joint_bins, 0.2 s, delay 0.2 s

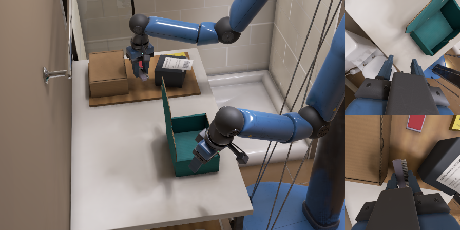R joints 21 24 77 -5 -97 56, 553 -415 939, 3 -10 -99, -98 -21 0, 31. L joints 11 12 108 24 -109 -59, 525 213 1032, 22 -35 -91, -86 -52 -1, 50. Torso joints 792. Base. Camera 867 1162 2057, -20 -74 -64, -96 29 -3

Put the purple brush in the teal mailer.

115 111 156 129 116 120 64 128 128 128 128 128 128 135 128 128 128 128
